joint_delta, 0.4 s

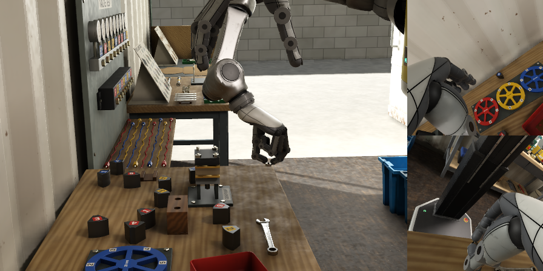R joints 90 56 -128 106 -42 49 52, 400 -193 948, 1 1 -100, -90 44 -1, 0, tips 18 39 123, 19 62 124, 7 49 69, -11 46 61. L joints 84 102 -65 122 -92 68 -136, 500 343 1265, 0 0 -100, -100 0 0, 104, tips 9 10 133, 25 -112 135, 6 -113 135, -11 -113 131. Torso joints 830. Base. Camera 570 1071 1349, -1 -97 -25, -100 2 -2

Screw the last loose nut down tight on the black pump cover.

R587373515472341718242501t501510496i502491495m500500499r500500500 L499501499502499498501500 T501 B500500500
